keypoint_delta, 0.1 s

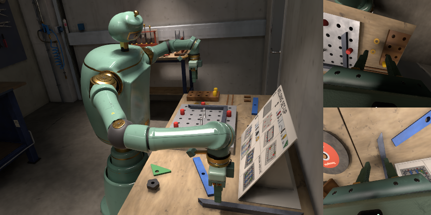R 118 589 596, 0 100 -1, 28 1 96, 40. L 152 504 1451, 0 100 0, 29 0 96, 50. Base. Camera 674, -4 42 91, 99 10 0

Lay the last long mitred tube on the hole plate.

R511502501503499512496499489 B500500500
